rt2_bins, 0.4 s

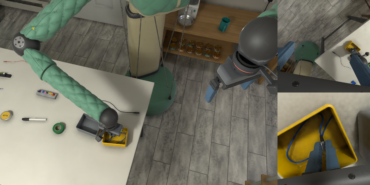R 608 -486 20, 0 0 -100, -66 -75 0, 9. L 819 -152 592, 0 0 -100, 0 -100 0, 110. Camera 1031 -504 1131, -47 18 -86, 35 94 0

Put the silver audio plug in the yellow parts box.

0 128 128 132 128 128 128 200 128 128 128 128 128 128 0
